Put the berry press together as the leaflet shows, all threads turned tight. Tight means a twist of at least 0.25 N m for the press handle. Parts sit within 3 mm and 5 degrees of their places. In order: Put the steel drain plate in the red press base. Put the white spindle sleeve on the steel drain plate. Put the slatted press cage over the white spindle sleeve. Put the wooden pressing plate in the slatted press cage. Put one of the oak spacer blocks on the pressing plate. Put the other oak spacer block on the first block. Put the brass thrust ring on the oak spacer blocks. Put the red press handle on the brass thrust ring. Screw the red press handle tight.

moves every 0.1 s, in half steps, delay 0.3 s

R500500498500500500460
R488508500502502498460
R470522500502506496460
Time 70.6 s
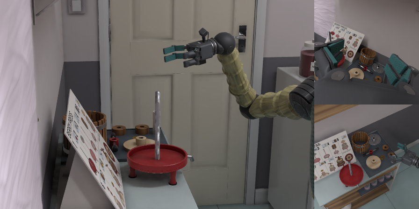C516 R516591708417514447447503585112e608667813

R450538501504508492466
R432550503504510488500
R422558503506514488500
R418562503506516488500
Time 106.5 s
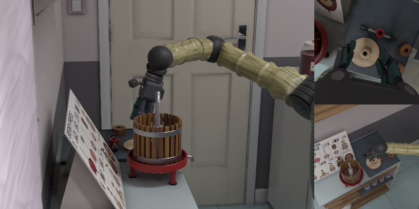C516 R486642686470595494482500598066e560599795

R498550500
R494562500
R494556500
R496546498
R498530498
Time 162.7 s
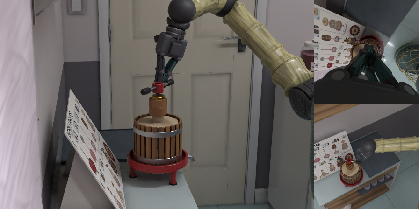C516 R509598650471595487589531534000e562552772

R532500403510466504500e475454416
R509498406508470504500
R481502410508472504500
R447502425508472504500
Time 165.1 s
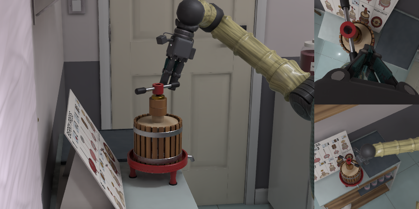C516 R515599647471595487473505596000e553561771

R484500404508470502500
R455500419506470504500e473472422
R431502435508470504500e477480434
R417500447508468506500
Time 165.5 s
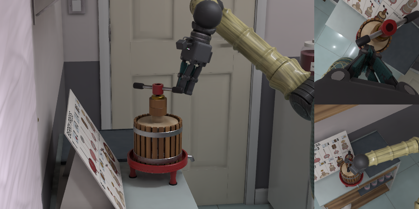C516 R522599629472595488453497588000e547551753

R411500457508466506500
R408502477508468506500
R408500501508472506500
R419500537508472506500
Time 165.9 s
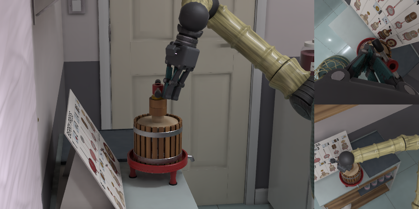C516 R507599615472595488433490574000e541549740

R435500567506472506500
R457500589506472506500
R479500594508470506500
R509500592510468506500e521542582
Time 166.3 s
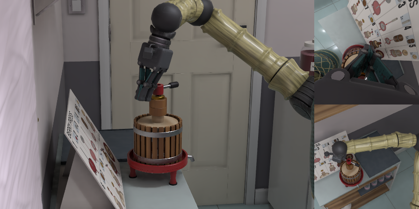C516 R489600618472595488419484556000e538555743

R535500587512468506500e527542584
R551498583510468504500
R561500575510470504500
R575500553510472504500
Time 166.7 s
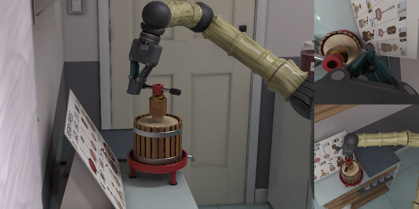C516 R486600638471595487409478535000e543564761

R586500525510472502500
R592498489510472502500
R589498461510470502500
R573500435510470504500
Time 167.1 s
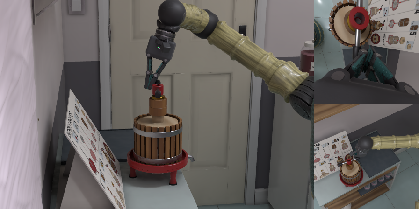C516 R500600652471595487405472512000e550570774

R553502417510470504500e475456436
R529500406510468502500
R508500402510466502500
R496500402508468504500
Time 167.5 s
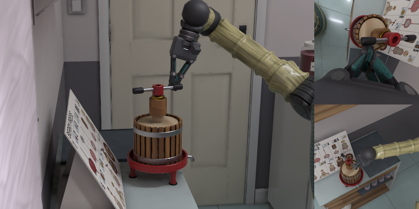C516 R517600643471595487405469489000e548563766

R485500406508470504500
R457500425508472504500
R427502447506472504500
R408502477506470506500
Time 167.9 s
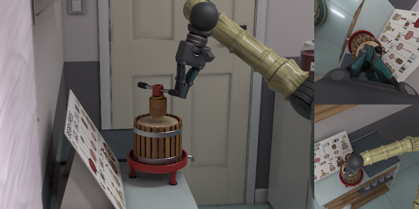C516 R519600622472595487412469464000e541554747

R402502502508470506500e476530492
R412500531508470506500
R425500557508470506500
R435500577508468506500
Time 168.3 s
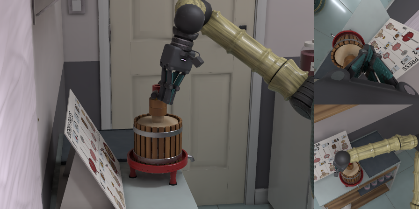C516 R503600613472595487423470444000e535557739

R443500583510468506500
R459500587510470506500
R479500584508474504500
R495500554506484502500
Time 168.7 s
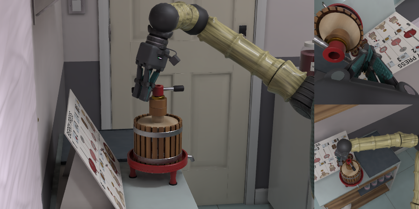C516 R487600626472595487439472426000e536565749

R498500518
hold
hold
hold
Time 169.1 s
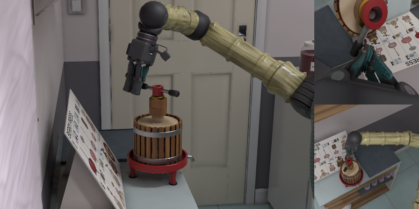C516 R483600640472595487453474416000e539569759

hold
R528500528502488502500
R559498557506476504500
R581498561508472506500e531532566
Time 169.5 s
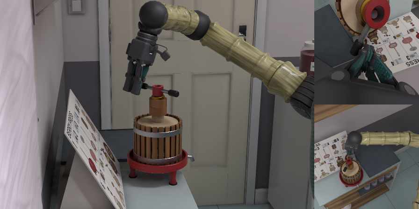C516 R482600640472595487452475416000e539569758

R589500537510470504500
R592502501510468504500
R598498478510466504500
R595498462512466502500
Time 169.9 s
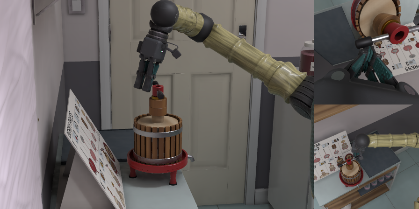C516 R495600650471595487468477408000e545574771

R587500455510468502500
R567500453508476502500
R543494459506482500500
R522474476506490494500
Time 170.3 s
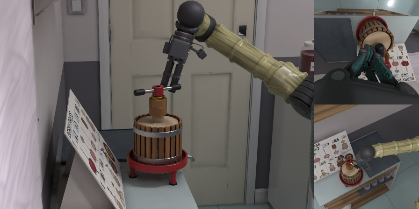C516 R515601645472595487492484402000e545570769

R500454492506498486540
R470452492508500478540
R440466483512500474540e471486444
R422486473514500474532
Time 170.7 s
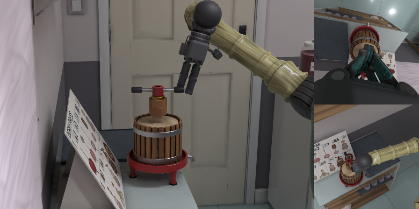C516 R523597639475596489503489401000e544564763

R420496473512500478500
R438500479508500484500
R460502487506500490500
R480502492
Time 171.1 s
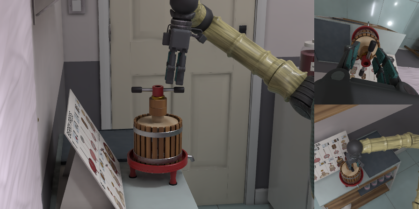C516 R510591635494600497502497400056e538562750

hold
hold
hold
hold
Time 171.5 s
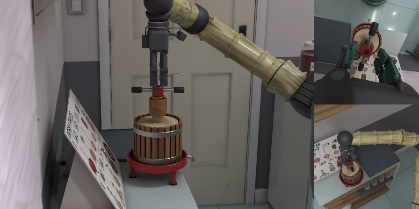C516 R502591632501600500502500400056e535561745

R502514500
R502530500500502500500
R500536500
R500530498
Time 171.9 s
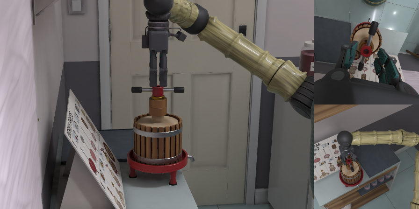C516 R502591632500600500502500400056e535562745

R502516498
hold
hold
R500500500500500500460
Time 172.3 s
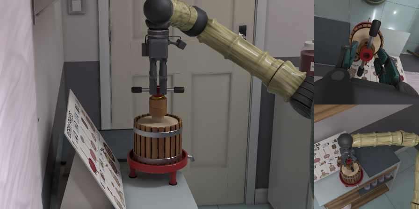C516 R502598632500600500501500400056e534564746

R500500500500500500460
R502500500500500500460
R502498498500500500467
R502500498500506500500
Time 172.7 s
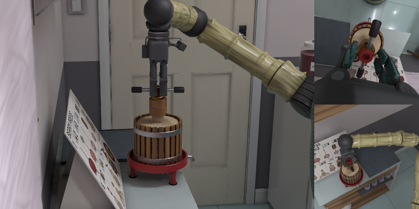C516 R502598632500600500501500400044e534564746

R502500498500536500500
R502500498500570500500
R502500498500586500500
R502500498500588500500
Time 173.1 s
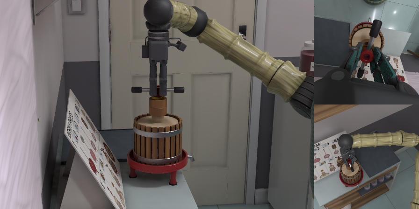C516 R502598632500600500496500400031e535563746

R502500498500588500500
R502500498500588500500
R502500498500588500500
R502498498498588500500
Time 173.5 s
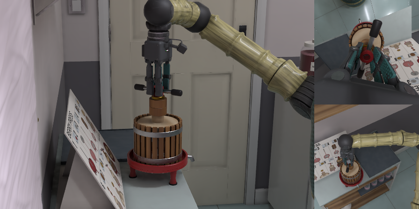C516 R502598632500600500437500422031e538557746

R502498498498588500500
R502498498500586500500
R502498498500574500500
R502498498500562500500e510486498
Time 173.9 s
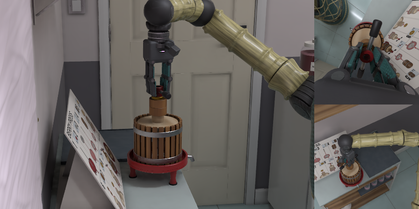C516 R502598632500600500403500477031e542551745

R502498498500558500500
R502498498498556500500
R502498498498558500500
R502498500500556500500
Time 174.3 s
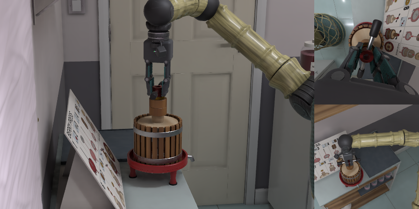C516 R502599632500600500404500529031e545548745

R502498498500536500500
R502498498500516500500
hold
hold
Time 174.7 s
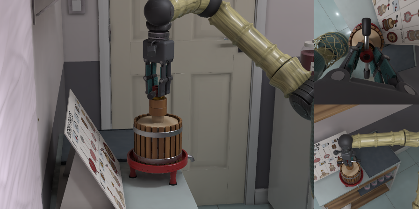C516 R502599632500600500422500563031e548544744

hold
R502498498500504500539
hold
R502498498500502500500
R500500500
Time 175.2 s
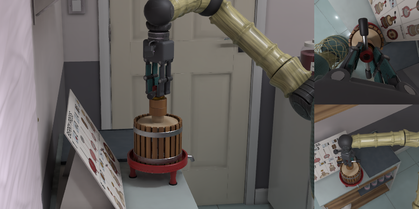C516 R502599632500600500423500564031e548544744

R500496500
R500476500
R502452500500500500530
R510436502498500504500
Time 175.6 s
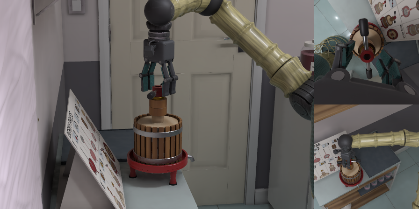C516 R502598632500600500424500565070e548544744

R520430508496500508500
R538426517492500518500
R554424523488500526500
R560424525486500528500e543504565
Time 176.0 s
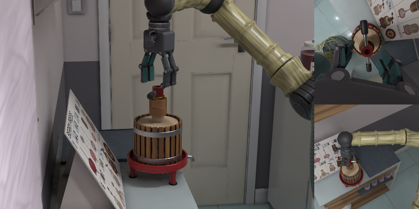C516 R504588633498600499424499565092e552540745

R556432523488500524500e523522558
R540452519492500518500e505528542
R526466514494500512500e494526526
R514482504e492516512
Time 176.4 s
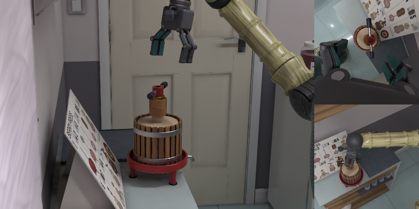C516 R515572638479597491425490566100e560540758

hold
R500502498
R500500498500500500500
hold
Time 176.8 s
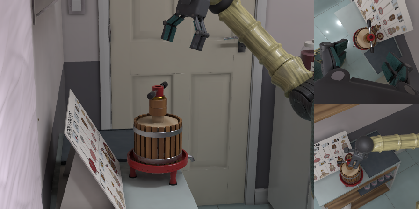C516 R520566640472595487426487566100e560544761

R502500500
hold
hold
hold
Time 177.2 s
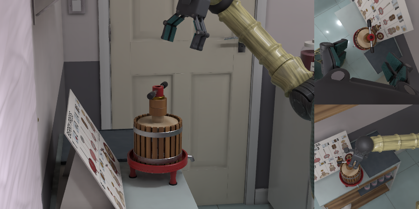C516 R520566640472595487426487566100e560544761

R500500498
hold
hold
hold
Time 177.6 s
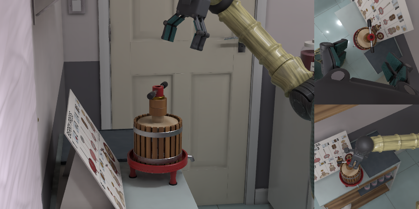C516 R520566640472595487426487566100e560544761

hold
hold
hold
hold
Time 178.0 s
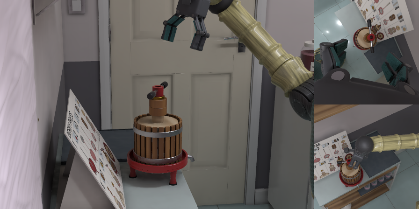C516 R520566640472595487426487566100e560544761

done
